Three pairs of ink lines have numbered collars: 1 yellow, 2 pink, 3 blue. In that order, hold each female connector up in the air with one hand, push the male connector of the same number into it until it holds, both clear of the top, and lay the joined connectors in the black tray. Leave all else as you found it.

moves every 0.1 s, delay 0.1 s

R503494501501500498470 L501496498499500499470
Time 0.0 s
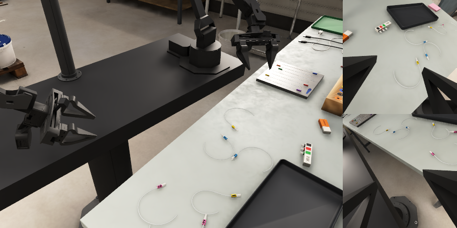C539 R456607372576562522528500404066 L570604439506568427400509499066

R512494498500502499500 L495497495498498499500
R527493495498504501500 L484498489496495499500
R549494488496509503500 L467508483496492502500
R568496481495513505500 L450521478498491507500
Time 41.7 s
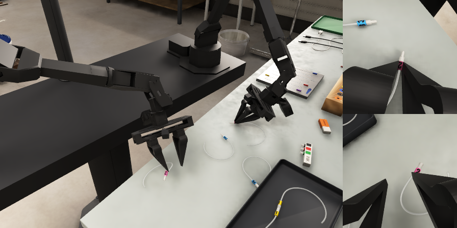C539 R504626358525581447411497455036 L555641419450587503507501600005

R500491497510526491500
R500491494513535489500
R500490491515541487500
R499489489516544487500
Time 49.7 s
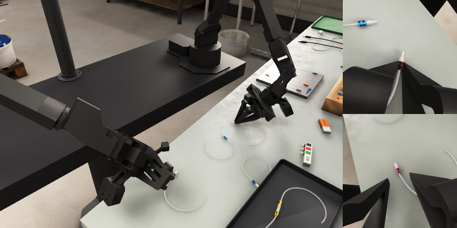C539 R500630359543582538570496429030 L555641418450587503507501600005

R516514515501488498500
R514508510
R511503505500496498500
R506502502500499499500
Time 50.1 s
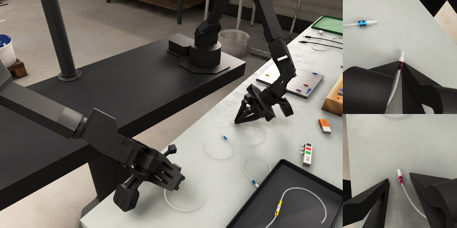C539 R504637363538582543578497438030 L555641418450587503507501600005

R501503503500500500494
R499503503500500500500
R499502503500500500500
R502495502500500499500
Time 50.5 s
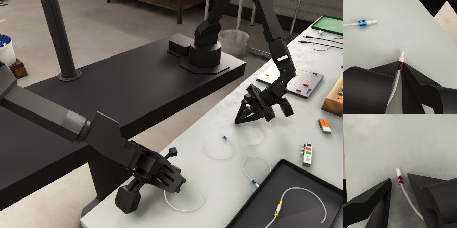C539 R503639363537583543578497438024 L555641418450587503507501600005

R504489502500500497476
R505487502
R505487500
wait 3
R504476500500500496500 L504478495497499498500
R504463501499500493500 L505461495496497498500
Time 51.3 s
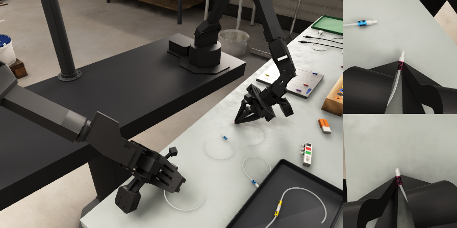C539 R503639363537583543578497438005 L555641418450587503507501600005

R506447501493500484500 L504439494495492498500
R509433501485500472500 L501424493495486498500
R509427501477501464500 L491418487494482498500
R507426502472503460500 L479419479493481498500
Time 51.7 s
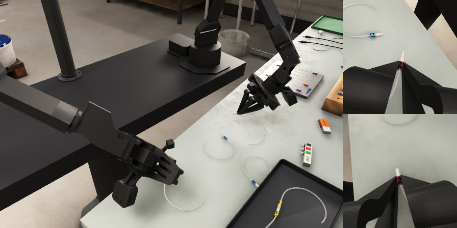C539 R504629363549580535577479439005 L555626417452587496497502600005

R503427501470505459500 L464431467492482499500
R498429500468506458500 L452445456492483500500
R488435502467506460500 L444463448493483501500
R481444506468507463500 L439477444494482502500
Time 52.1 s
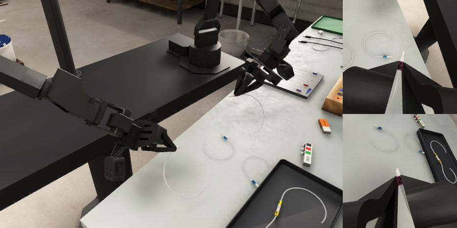C539 R505613363576564512560438449005 L547609410454588485477505597005

R488459516469507467500 L437483443493482503500
R501474521471507471500 L438486444493483504500
R511484520475507476500 L443487448492484504500
R513494516480507482500 L450487453492485503500
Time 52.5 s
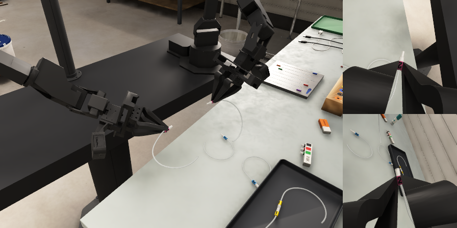C539 R501601367594532488528407475006 L527605394456586472457507590005

R512491509488505487500 L460488462493487503500
L471489470494489502500
L483490480
hold
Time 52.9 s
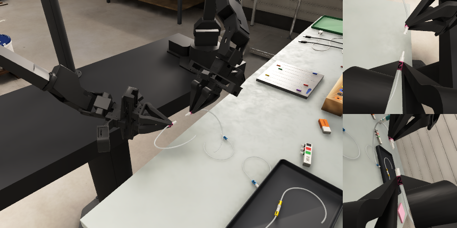C539 R504602371596516479514401492006 L512604382459582461442509581005

R504490501500501497500
hold
hold
hold
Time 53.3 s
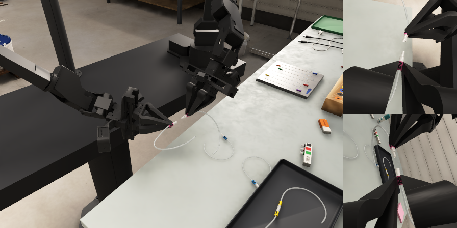C539 R504602371596515478514401492006 L511604381459582460441510580005

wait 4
R504488506498497497500 L497490494497499502500
R505486509496495496500 L493490494498499504500
R505485511495495496500 L492489494498498504500
R505485509496495496500 L492489494498499504500
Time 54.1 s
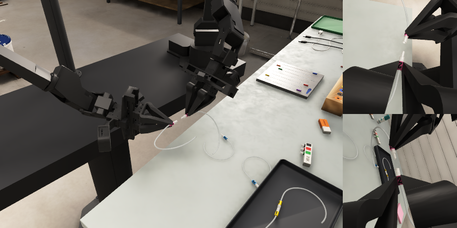C539 R504601372597514480513401494006 L510603381458582460441509580005

R504487507
hold
hold
hold
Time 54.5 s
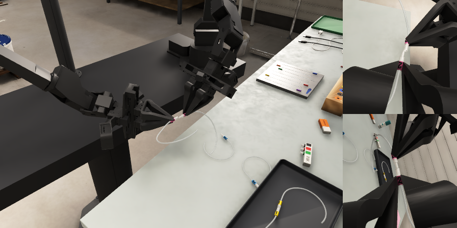C539 R504601373598513482512401498006 L509603380457581460440508579005

hold
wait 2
R502490500500501498500 L499492496498499500500
R502491498500502499500 L500492496499498500500
R502491496501502498500 L499492496498499500500
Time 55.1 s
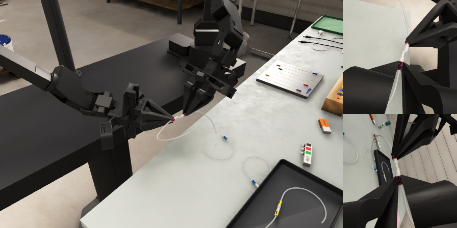C539 R505601373598513483512401498006 L509603380457581460440508579005

R504489497502501497500 L497490496496501500500
R504489497 L496490496496502500500
hold
R504489499501500497500 L497491496497501501500
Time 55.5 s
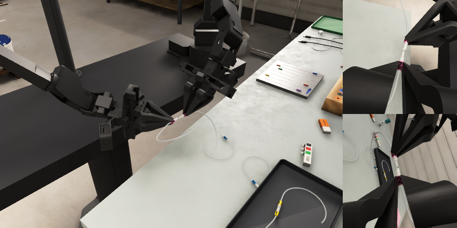C539 R504601372597513481513401497006 L509603380457581459440508579005

hold
R503489501501500497500
L499491496
hold
R503488502498499497500 L500491496
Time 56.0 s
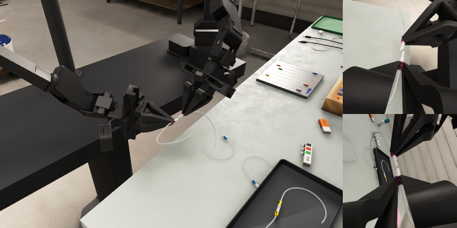C539 R505601372597513481512401496006 L508603380457581459440508580005

R504488503497498497500
R504488506 L498491497
R503488507498498497500 L496492497498501501500
hold
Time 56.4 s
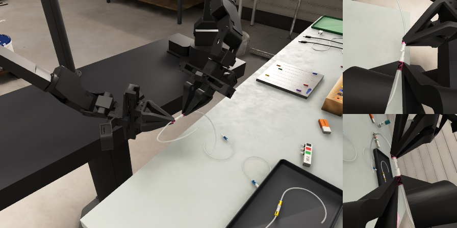C539 R505601373598512482512401499006 L508603380457580459440508580005

R503489506
L494492498
hold
hold
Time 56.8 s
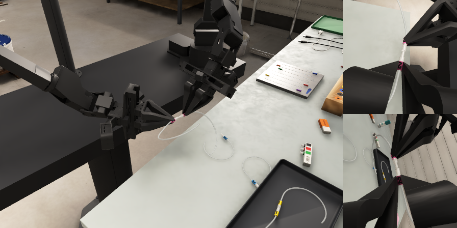C539 R505601373598512482512401499006 L509603380457580459440508580005

hold
hold
hold
hold
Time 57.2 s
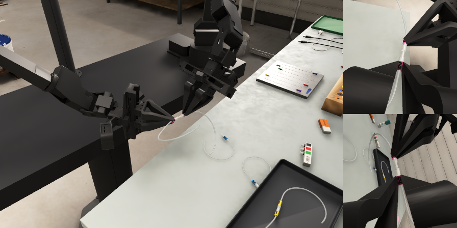C539 R505601373598512482512401499006 L509603380457580459440508580005

hold
hold
hold
hold
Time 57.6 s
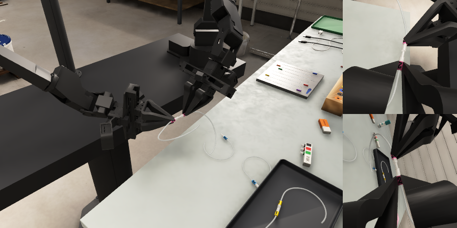C539 R505601373598512482512401499006 L509603380457580459440508580005

R501489519499496497500 L483491499497503501500
R500488533499493497500 L472489500497505502500
R498488544499490497500 L462487501496507502500
R496488554499488497500 L454485502496508503500
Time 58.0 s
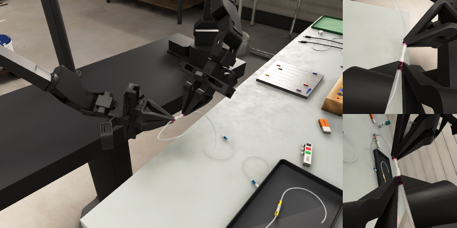C539 R505601373598512482512401499006 L508603380457580459441508580005

R494487563499486497500 L447483503496509503500
R493487568499484497500 L442482505495510504500
R493487569 L442482505
R493486567
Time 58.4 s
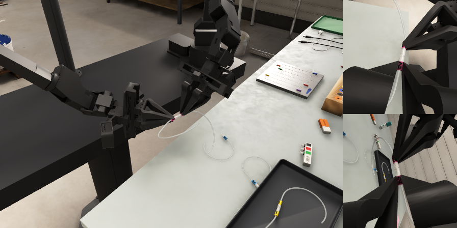C539 R505601374598513483513401499006 L507603380457581460441509581005

hold
hold
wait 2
R496486548499489497500 L459484503496507503500
R500486528499493497500 L475487500497504503500
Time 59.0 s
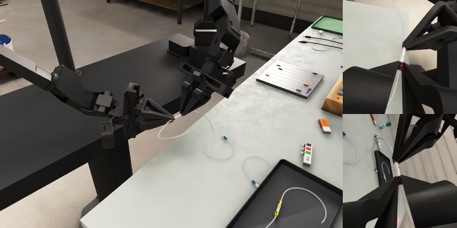C539 R505601374598513483513401499006 L507603380457581460442509581005

R502487508500498497500 L491489499498501502500
R504488492500501497500 L505492498499499501500
R504488488500502497500 L508492498499498501500
hold
R503488493500502497500 L504492497498499500500
R502489497501501497500 L500491497498500500500
R502489499 L499491497
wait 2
R502488499500500497522
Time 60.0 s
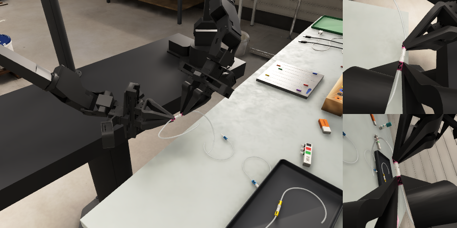C539 R505601374598512484513401500006 L507603380456581460441508580005

hold
hold
hold
R497486500504502497500
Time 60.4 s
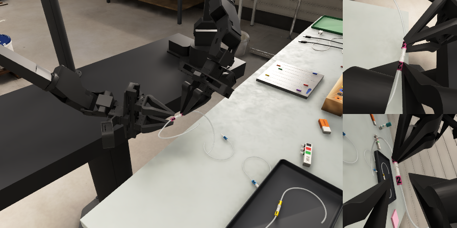C539 R505601374598512484512401500028 L507603380456581460441508581005

R489482501510506497500
R476480503519511497500 L506491493
R464477504527516497500 L519493487499499499500
R457478500534521498500 L540495476499497498500
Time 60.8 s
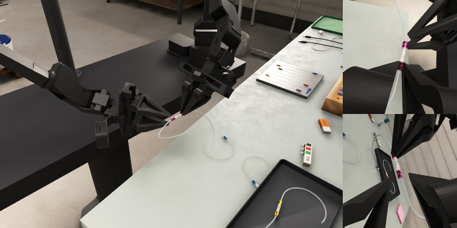C539 R499600374596516476512402483028 L508603380456581460442508581005

R455482489537526499500 L562498465499493497500
R457487476539529500500 L576500456499491497500
R463491466539531500500 L582500452499490497500
R469493460540532500500 L582500452498490497500
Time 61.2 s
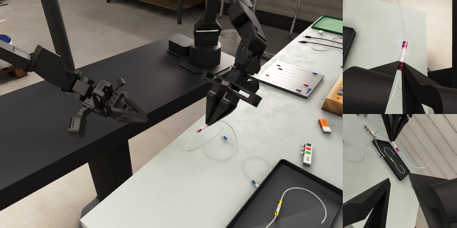C539 R486599370586531458502417444028 L529605368462583458435509576005

R474493457540533499500 L580500453497490497500
R477493455540533498500 L578501453495490497500
R478493455539533497500 L578502453494489497500
R479494456538533496500 L574511455494490497500
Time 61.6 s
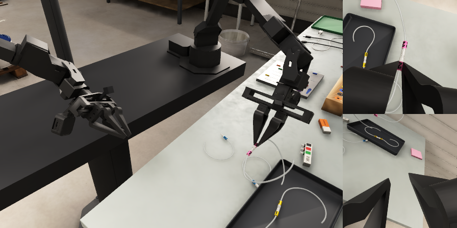C539 R477601356567552447477447418028 L554609354470583453428512568005

R479494456538533495500 L567526459496491497500
R479494456537532494500 L553541467499493498500
R480494457535532493500 L535550479502495499500
R483494463531528493500 L517549488503498500500
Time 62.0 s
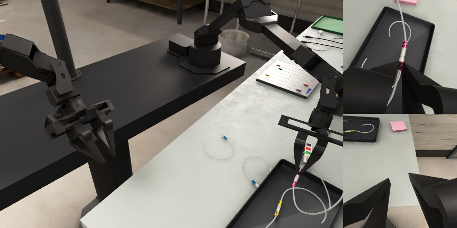C539 R470602341550571450445481418028 L573623344476583450422514561005

R487494472524522494500 L506540492503500500500
R492493482517514495500 L501527493
L500515493
L499507495
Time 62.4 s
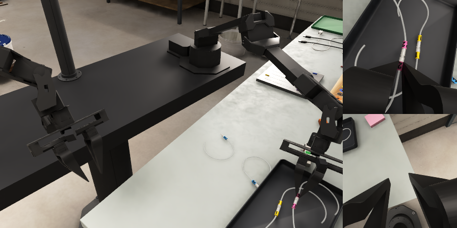C539 R466603334543580457429500429028 L574637343475586455422510561005

L499504497499500500500
L499504499
L498506501501500501500
L499498499
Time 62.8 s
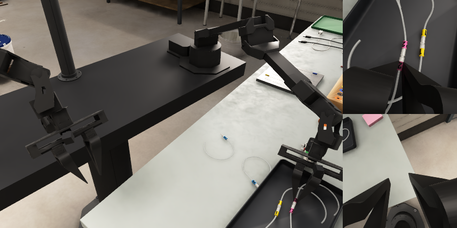C539 R466603334543580458429501430028 L574640343475586455422510561005

L500490497498500499500
L500486496
L500485496497501499500
hold
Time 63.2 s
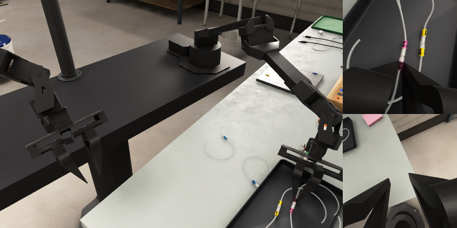C539 R466603334543580458429501430028 L574640343475586455422509561005

hold
hold
hold
hold
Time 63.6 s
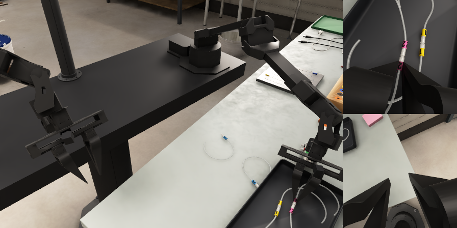C539 R466603334543580458429501430028 L574640343475586455422510562005

hold
hold
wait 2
L501485496497500499514
hold
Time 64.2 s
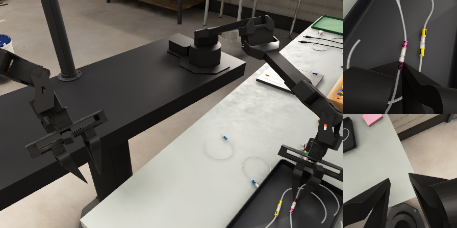C539 R466603334543580458429501430028 L574640343475586455422510562005

hold
L500485496
L500475497497499499500
L501458497495498500500
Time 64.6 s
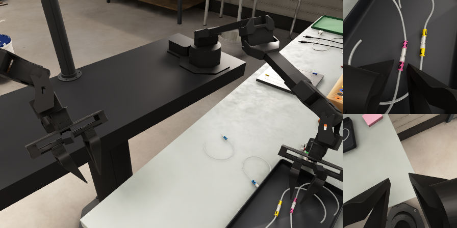C539 R466603334543580458429501430028 L574640343475585455422510561019

L496439505492495503500
L488419516488491506500
L477417532485487509516
L466433549485483510500
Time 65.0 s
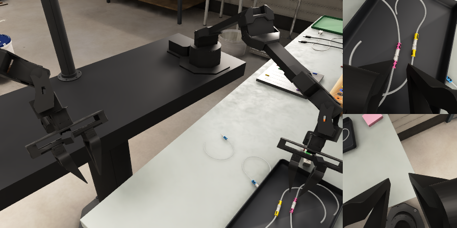C539 R466603334543580458429501430028 L572633346473584452419508558019

L457457562488478510500
L452474569490474508500
L449480571492470506500
L451482572493467504500
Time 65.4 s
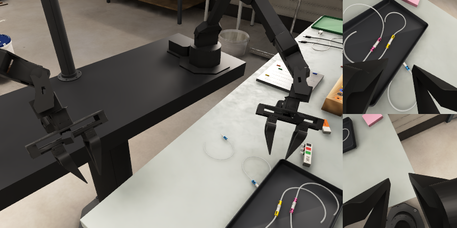C539 R466603334543580458429501430028 L558620366478574436407503536035

L455483572494465502500
L459485574495464501500
L461490572497466501500
L464498568499468502500
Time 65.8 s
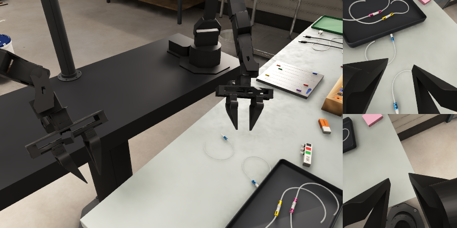C539 R466603334543580458429501430028 L543617390502571429400501499035

L473507550501473500500
L487518528504477499500
L497519509505483498500
hold
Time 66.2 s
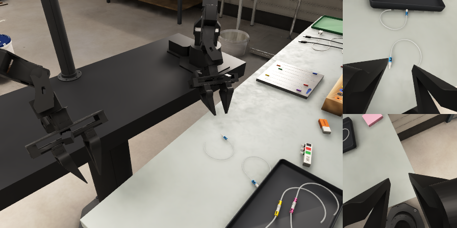C539 R466603334543580458429501430028 L534621405521573435404502471035

L501504496
L499497495499498500500
hold
hold
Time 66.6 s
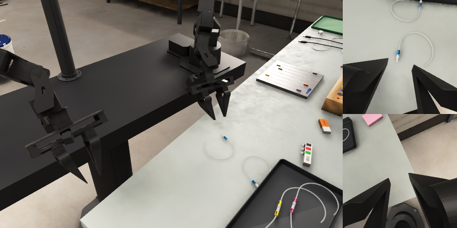C539 R466603334543580458429501430028 L535625406526575439407504465035

L501501487500500500489
L503508480
L508515473502500500500
L510519471502499500500
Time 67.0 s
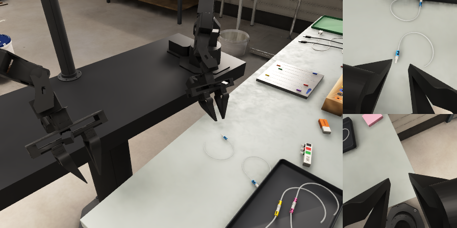C539 R466603334543580458429501430028 L535627403527575440407505464024

L509518474502499500500
L507516479502499500500
L503510485
L502506490500499501500
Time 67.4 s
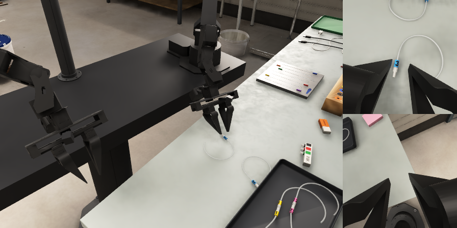C539 R466603334543580458429501430028 L538634397528578444407507464024

L501504496500499501500
L501504500500499501500
L501503502501500500500
L501503503501500500494
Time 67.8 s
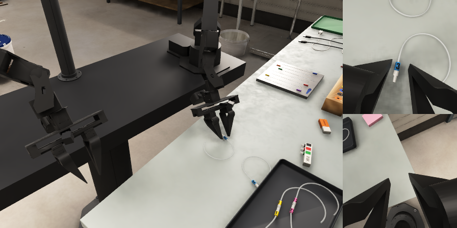C539 R466603334543580458429501430028 L539637397528579445407507463024

L501504504
L501503503
L500498499499500500500
L500493496498500500500
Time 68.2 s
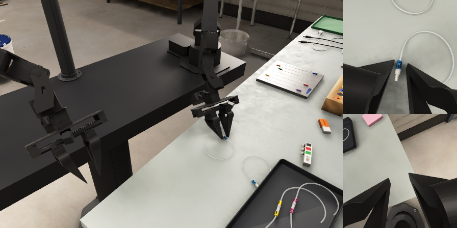C539 R466603334543580458429501430028 L539638397528579446407508463018

L500492495
L500492495498500501481
hold
hold
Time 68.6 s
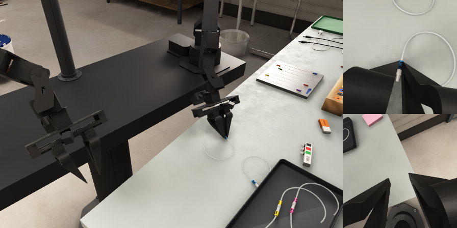C539 R466603334543580458429501430028 L539638397528579446408508463006

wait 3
L499477496494501500500
L499459496491503499500
L498435495485510498500
L494420492481517497500
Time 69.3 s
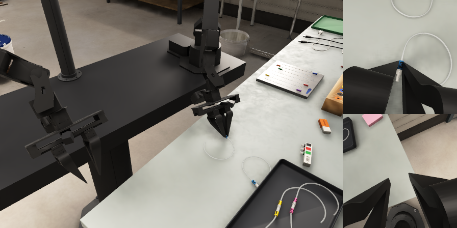C539 R466603334543580458429501430028 L539632397528577443407507464006

L483417482479525497500
L473424473481529498500
L466448468488529498500
L463470465494527498500
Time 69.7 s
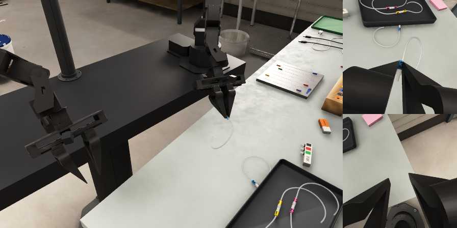C539 R466603334543580458429501430028 L534611392512564424401504488006

L464486465498524498500
L468497467500521499500
L474500472500517500500
L480499477500513501500
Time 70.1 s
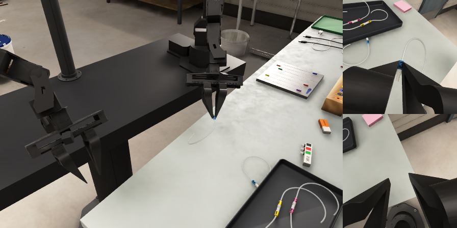C539 R466603334543580458429501430028 L523608383493563423401507514006

L485498480500511500500
L487498481500510500500
L487498481500510500500
L486498481500510499500
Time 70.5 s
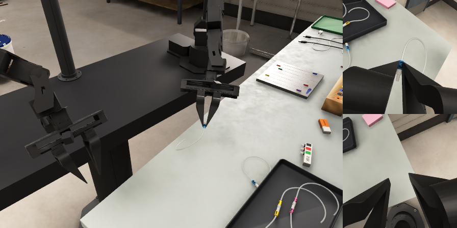C539 R466603334543580458429501430028 L518610378484565425403506525006

L483504478501513498500
L474519472504518497500
L470535470507523495500
L475546474510524491500
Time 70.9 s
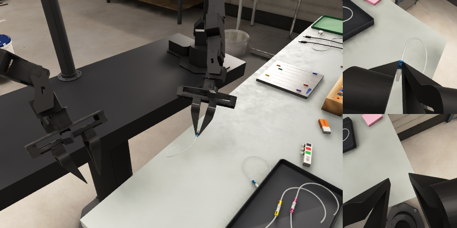C539 R466603334543580458429501430028 L513614373475567430408506539006

L484547481511522489500
L492541487509517488500
L497532490506512490500
L499520492502507492500
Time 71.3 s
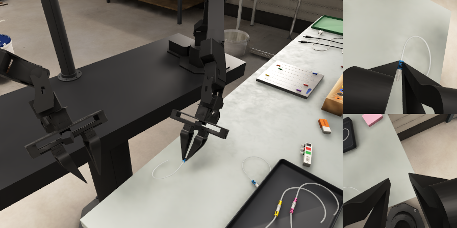C539 R466603334543580458429501430028 L507633367469580449421508561006

L498512494
L498508498500502498500
L498503499
L498493495498501500500
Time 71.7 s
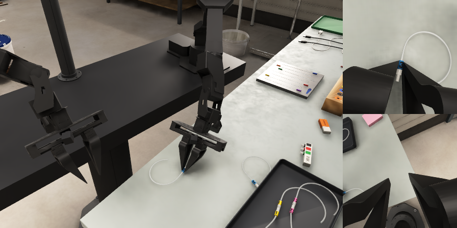C539 R466603334543580458429501430028 L507640367471583453425510565006

L498487492497500500512
L498486492
hold
hold
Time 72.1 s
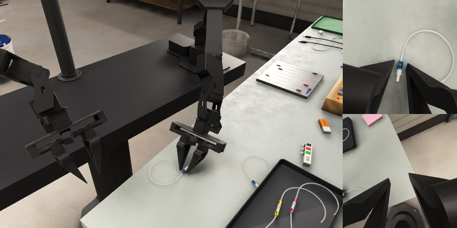C539 R466603334543580458429501430028 L507640367471583453425511565018

hold
hold
R507499503497494495508 L498477495496500502500
R514507506494486493500 L499465497494498503500
R525513513491475490500 L500448496487492505500
